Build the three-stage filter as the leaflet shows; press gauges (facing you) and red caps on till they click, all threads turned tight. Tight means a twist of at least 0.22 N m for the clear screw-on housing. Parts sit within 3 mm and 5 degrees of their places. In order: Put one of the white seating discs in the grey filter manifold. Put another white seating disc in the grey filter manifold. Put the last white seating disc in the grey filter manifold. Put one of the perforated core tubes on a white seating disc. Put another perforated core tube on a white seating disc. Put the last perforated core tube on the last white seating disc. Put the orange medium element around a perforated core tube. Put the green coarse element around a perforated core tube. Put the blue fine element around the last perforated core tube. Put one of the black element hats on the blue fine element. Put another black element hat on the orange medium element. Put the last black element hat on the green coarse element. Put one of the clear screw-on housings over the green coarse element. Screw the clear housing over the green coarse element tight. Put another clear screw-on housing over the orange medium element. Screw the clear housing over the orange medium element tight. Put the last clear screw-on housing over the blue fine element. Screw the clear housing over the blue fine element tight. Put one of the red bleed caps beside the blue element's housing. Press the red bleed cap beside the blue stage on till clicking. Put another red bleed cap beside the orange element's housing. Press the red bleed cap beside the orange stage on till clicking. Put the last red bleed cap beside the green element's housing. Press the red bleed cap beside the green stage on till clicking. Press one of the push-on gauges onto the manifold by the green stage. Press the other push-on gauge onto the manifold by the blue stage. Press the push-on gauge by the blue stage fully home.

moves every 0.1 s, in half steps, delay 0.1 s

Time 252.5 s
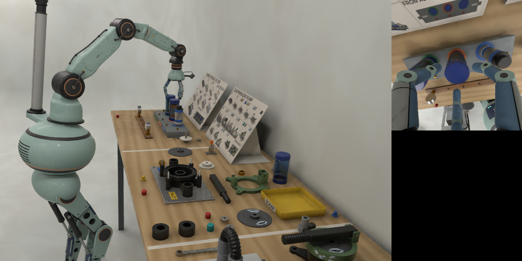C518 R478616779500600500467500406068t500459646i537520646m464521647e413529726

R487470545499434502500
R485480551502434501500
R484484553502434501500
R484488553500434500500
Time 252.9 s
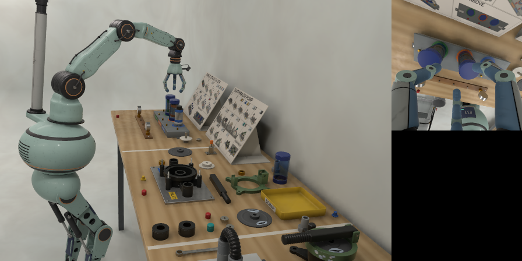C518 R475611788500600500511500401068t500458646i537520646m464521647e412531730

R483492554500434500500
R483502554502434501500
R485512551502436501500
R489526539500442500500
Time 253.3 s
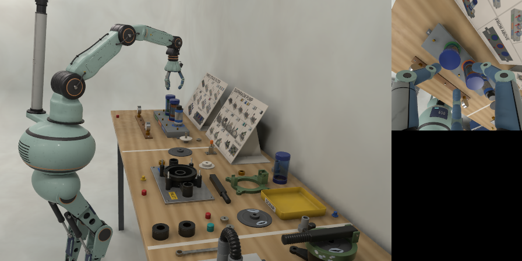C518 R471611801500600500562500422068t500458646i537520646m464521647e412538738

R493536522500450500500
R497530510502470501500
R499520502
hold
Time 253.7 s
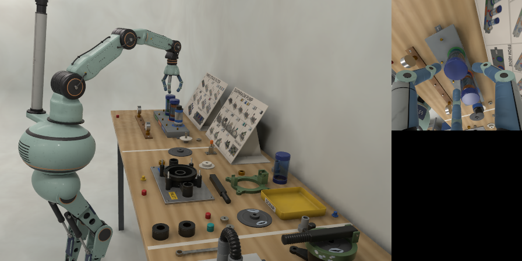C518 R470617804500600500579500439068t500458646i537520646m464521647e413541740

R500502500
hold
R500502500
hold
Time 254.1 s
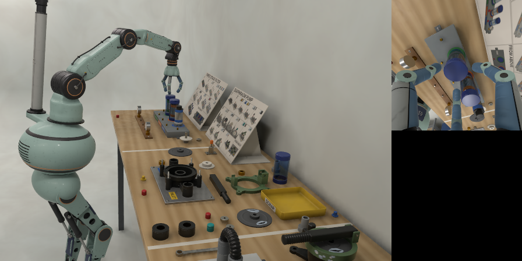C518 R470617804500600500579500438068t500458646i537520646m464521647e413541740

hold
hold
R498516499
R497530498
R497536500
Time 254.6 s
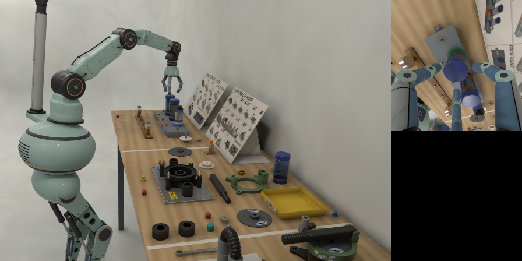C518 R470620804500600500579500438068t500458646i537520646m464521647e413542740

R497534500
R500524500
R500512500
R500506500
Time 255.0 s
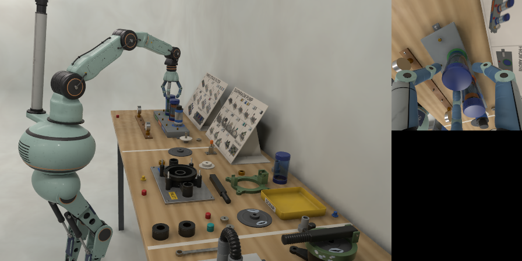C518 R470626804500600500579500438068t500458646i537520646m464521647e413543741

hold
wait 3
Rt500504500i496498500m504498500
R500500500500502500500
Rt500504500i496498500m504498500
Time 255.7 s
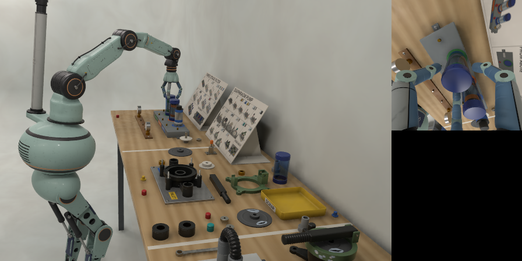C518 R470626804500600500579500438065t500459646i536520646m465520647e413543741

R500500500500502500500t500504500i496498500m504497500
R500500500500504500500t500504500i496498500m504497500
R500500500500508500500t500504500i496498500m504497500
R500500500498516499500t500504500i496498500m500500499
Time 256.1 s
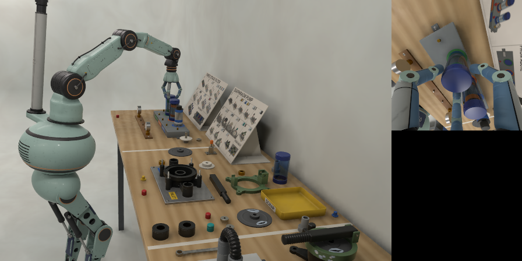C518 R470626804500600500577500436056t500464646i531517646m469518647e413543741

R500500500498528499500t500499500i500501500m501499499
R500500500500542500500t500508498i490495497m511493496
R500500500500554500500t500516495i479490492m522486492
R500500500500558500500t500522492i471485487m528483487
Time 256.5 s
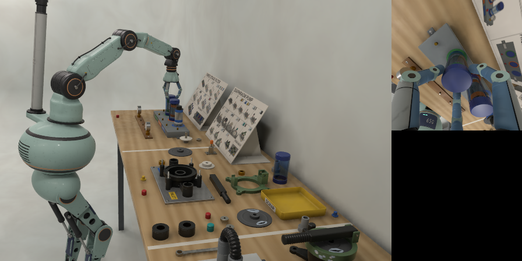C518 R470626804500600500558500419054t500466646i531516646m471519646e413543741

R500500500500554500500t500522492i471488487m525481488
R500500500500534500500i470492488m522477488
Ri468496488m519474488
Ri467498488m517471488
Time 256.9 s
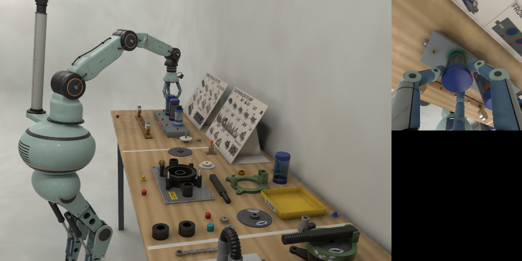C518 R470627804500600500532500405051t500467646i533509645m477524645e414543741

R502500501500504500500i467499488m516470488
Ri466500488m516469488
Rt500516495i474497491m515477491
R500500500t500505498i492499498m505493498
Rt500499500i501500500m500501500
Rt500497500i503502500m498501500
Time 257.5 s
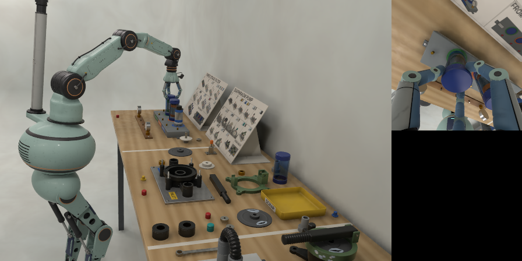C518 R470626804500600500532500405053t500466646i533508646m476525646e414543741

Rt500495500i504503500m496502500
Rt500492500i506508500m491501500
Ri503510501m489497501
Rt500497501i500508501m492496501
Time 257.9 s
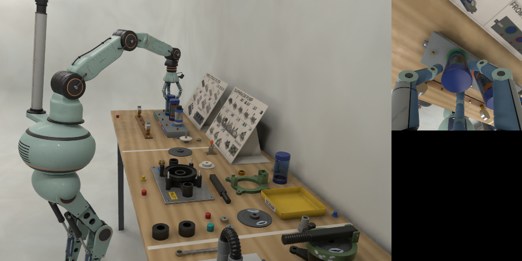C518 R470626804500600500531500405067t500459646i538515646m468526646e414543741

Ri499505501m496496501
hold
Ri499502500m500498500
Ri499501500m500499500
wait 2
R500484500
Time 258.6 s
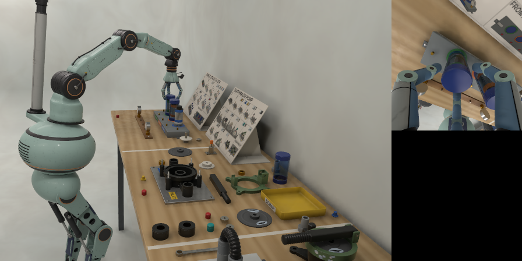C518 R470626804500600500530500405068t500458647i537521647m464521647e414543741

R500466500
R500450500
R498444499
R500444500
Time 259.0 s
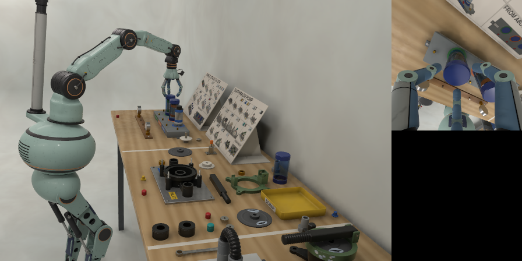C518 R470618804500600500530500405068t500458647i536521647m464521647e412541740

R500456500
R500474500
hold
hold
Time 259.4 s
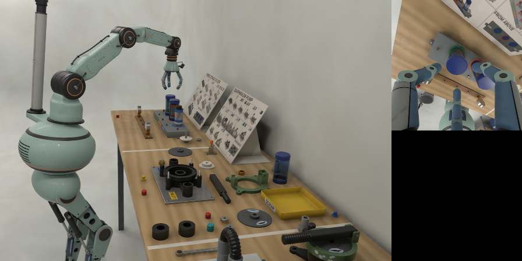C518 R470611804500600500530500405068t500458647i536521647m464521647e412540739

hold
B500499499
B499496498
B498491495
B496486493
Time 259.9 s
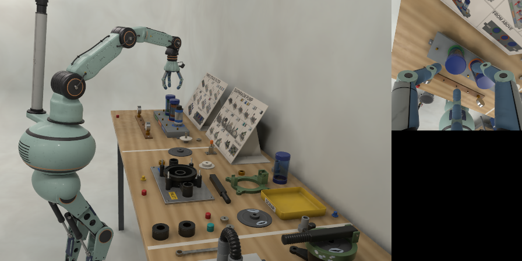C518 R471611803500600500530500405068t500458647i536521647m464521647e413540739

B495482490
B495478488
B494475486
B493471484
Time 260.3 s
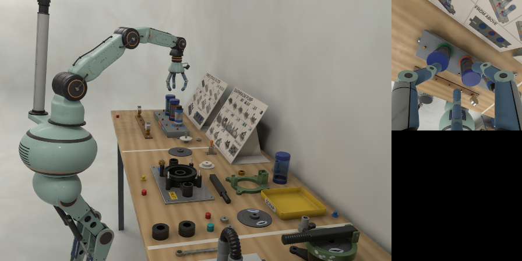C518 R480611790500600500526500404068t500458647i536521647m464521647e420540728

B492468482
B491466481
B491465480
B491464479
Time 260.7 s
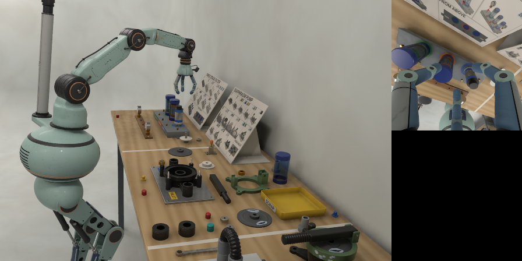C518 R493611769499600500521500402068t500458647i536521647m464521647e430540711

B490463479
B490463480
B490463480
B491465480
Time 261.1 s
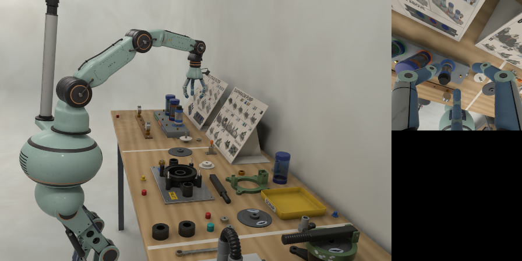C518 R507611746499600500515500401068t500458647i536521647m464521647e440540692

B492467481
B492469482
B493472484
B494474486
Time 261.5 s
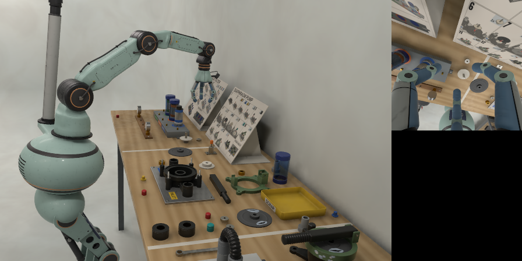C518 R517611726499600500509500400068t500458647i536521647m464521647e447540676

B495478488
B495483490
B496487493
B498491495
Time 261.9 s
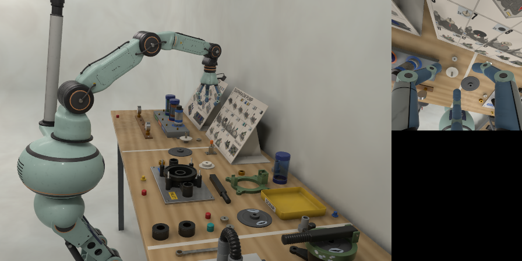C518 R522611714499600500506500400068t500458647i536521647m464521647e451540666

B499496497
B500498499
B500495498
B500490495
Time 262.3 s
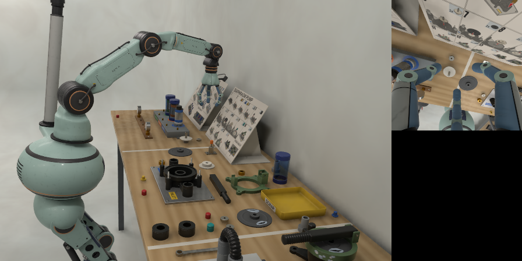C518 R523611712500600500505500400068t500458647i536521647m464521647e451540664

B500485492
B501481490
B501478488
B500475486
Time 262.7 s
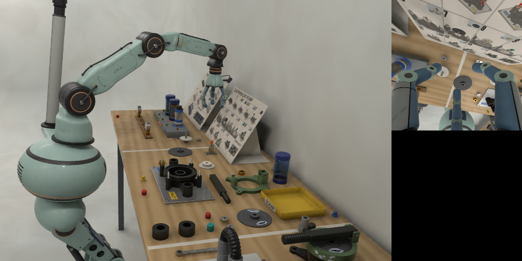C518 R530611701500600500502500400068t500458647i536521647m464521647e457540655

B500471485
B500468483
B500466482
B500464481
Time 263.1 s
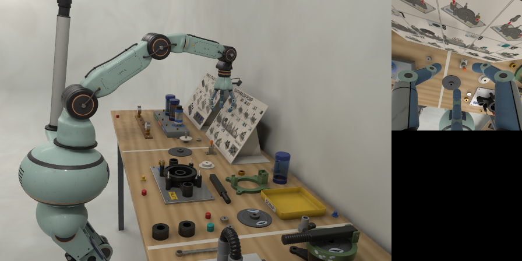C518 R541611682500600500497500400068t500458647i536521647m464521647e465540640

B500463480
B500463480
B500462480
B500463480
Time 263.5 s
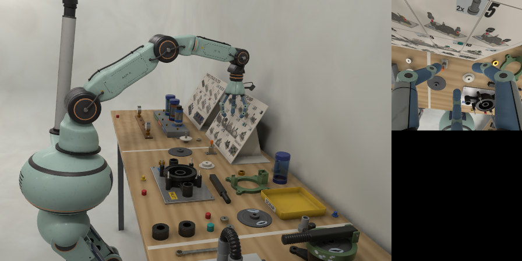C518 R552611659500600500491500400068t500458647i536521647m464521647e474540621

B500464480
B500466481
B500468483
B500470484
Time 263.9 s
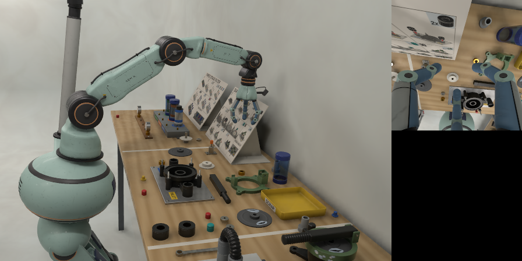C518 R561611636500600500486500401068t500458647i536521647m464521647e481540604

B500473486
B500477488
B500480490
B500485492
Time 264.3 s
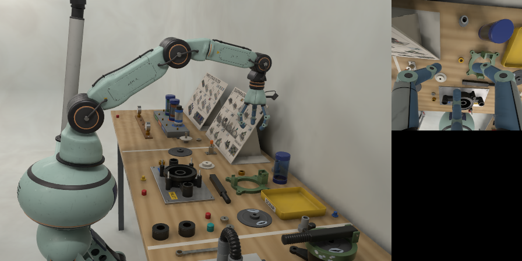C518 R566611620500600500482500402068t500458647i536521647m464521647e485540591

B500489494
B500494496
hold
hold
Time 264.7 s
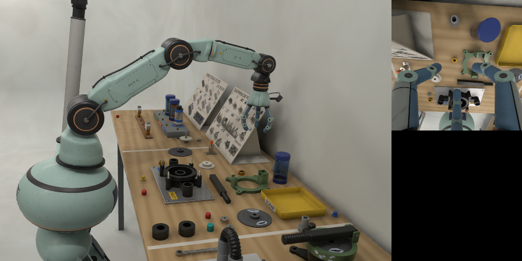C518 R568611615500600500481500402068t500458647i536521647m464521647e486540587

R506500499496474499500
R511500491494448501500
R513502490492440501500
R515502490492438499500
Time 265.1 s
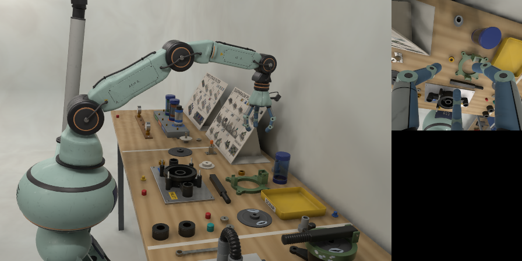C518 R570611614500600496511496401068t500458647i536521647m464521647e488542588

R513500492492438497500
R513502490492438497500
R513502490492440497500
R513502490493440495500
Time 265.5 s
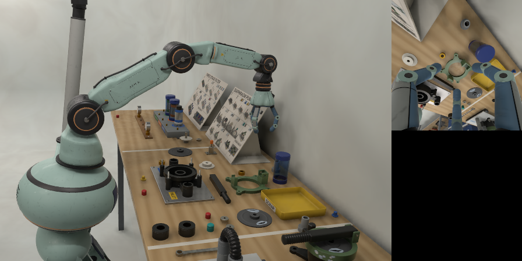C518 R573611612505599491555490417068t500458647i536521647m464521647e488543588

R513500490495438493500
R511500489495438493500
R511500489495438493500
R513500490497438492500
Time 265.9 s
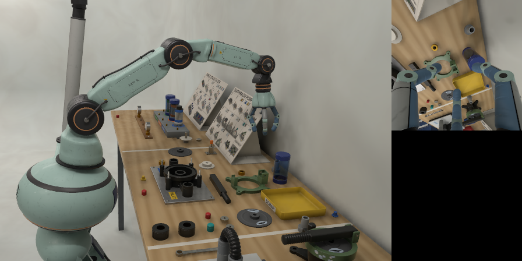C518 R576611610514599491586483451068t500458647i536521647m464521647e486538587

R513500490497438492500
R511500489497438492500
R514502488499438492500
R516502486501440492500
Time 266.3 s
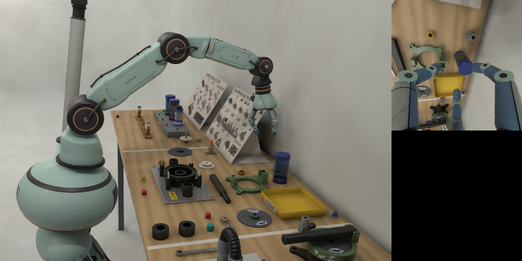C518 R579611608523597498597477495068t500458647i536521647m464521647e483534583

R529508478501454494500
R542516469502468496500
R542538471502482498500
R531550478
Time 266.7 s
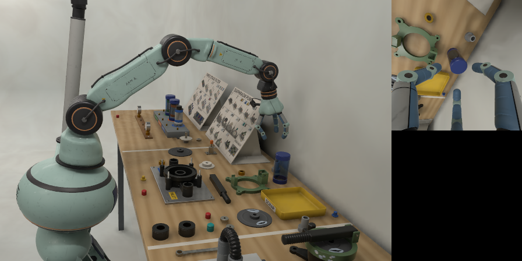C518 R586614603526596506595474519068t500458647i536521647m464521647e486536580

R516542488
R504524497
R500512500
hold
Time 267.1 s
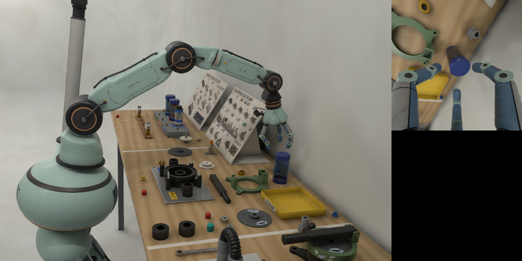C518 R589622601526596506594473520068t500458647i536521647m464521647e490542579

R498502500
hold
hold
hold
R516508504
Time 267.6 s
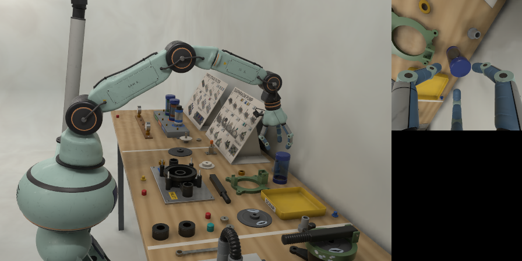C518 R589622601526596506594473520068t500458647i536521647m464521647e490541579

R529518508
R529530508
R520538505
R510542501
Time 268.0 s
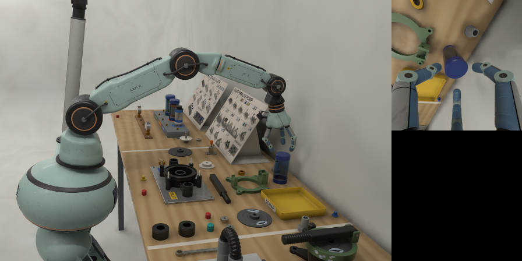C518 R594627602526596506594474520068t500458647i536521647m464521647e495550580

R502540500
R500530500
R500518500
R500508500
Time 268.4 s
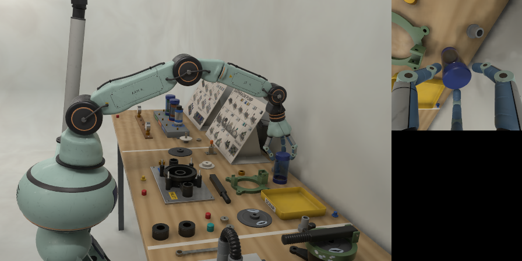C518 R594634602526596506594473520068t500458647i536521647m464521647e496553580

R500504500
hold
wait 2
Rt500506500i495498500m504497500
hold
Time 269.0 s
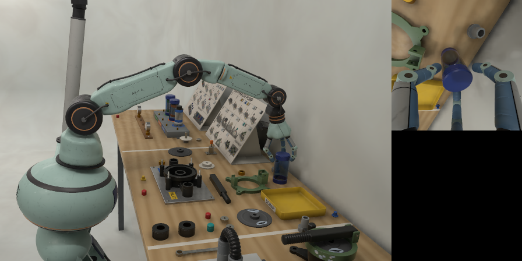C518 R595635602526596506594473520068t500458647i536521647m464521647e496553581

Rt500506500i495497500m504497500
Rt500506500i495497500m505497500
Rt500506500i495497500m505497500
Rt500502500i499499500m501499500
